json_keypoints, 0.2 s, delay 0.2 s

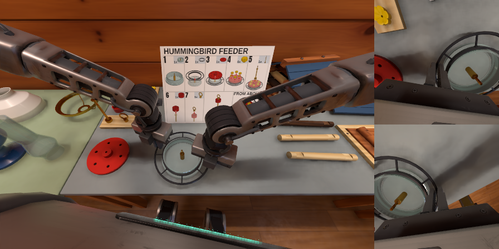R 279 -32 39, 0 0 -100, -21 -98 0, 7. L 320 154 42, 0 0 -100, -22 -98 0, 7. Base. Head 10 52. Camera 114 13 445, 61 10 -78, 17 -99 0
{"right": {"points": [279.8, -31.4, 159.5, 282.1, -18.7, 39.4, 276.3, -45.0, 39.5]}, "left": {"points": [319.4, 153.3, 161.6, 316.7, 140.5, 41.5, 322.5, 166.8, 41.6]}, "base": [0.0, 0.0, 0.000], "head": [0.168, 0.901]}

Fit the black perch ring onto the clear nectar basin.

{"right": {"points": [280.5, -31.6, 149.4, 282.4, -22.0, 29.4, 278.1, -41.5, 29.4]}, "left": {"points": [319.7, 152.4, 150.4, 317.4, 142.8, 30.4, 321.7, 162.3, 30.4]}, "head": [0.167, 0.899]}
